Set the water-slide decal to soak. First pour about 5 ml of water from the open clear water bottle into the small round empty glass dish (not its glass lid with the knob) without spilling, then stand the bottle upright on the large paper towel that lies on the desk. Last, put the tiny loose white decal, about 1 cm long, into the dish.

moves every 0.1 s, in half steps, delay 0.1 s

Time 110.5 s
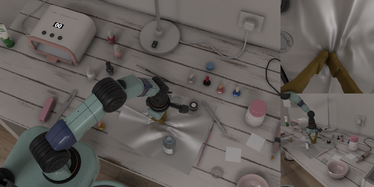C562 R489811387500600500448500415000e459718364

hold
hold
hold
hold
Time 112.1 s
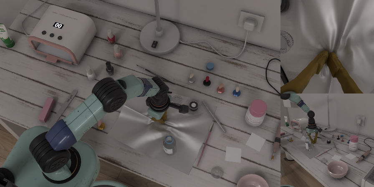C562 R489811387500600500448500415000e459718364

hold
hold
hold
hold
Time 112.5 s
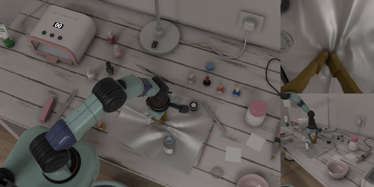C562 R489811387500600500448500415000e459718364

hold
hold
hold
hold
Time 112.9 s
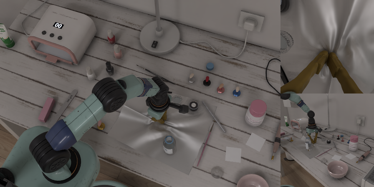C562 R489811387500600500448500415000e459718364

hold
hold
hold
hold
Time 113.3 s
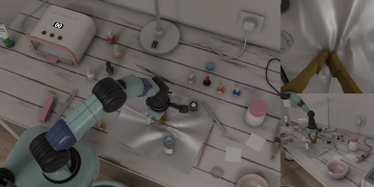C562 R489811387500600500448500415000e459718364

R500498500
R500496500
R500492500
R500490500
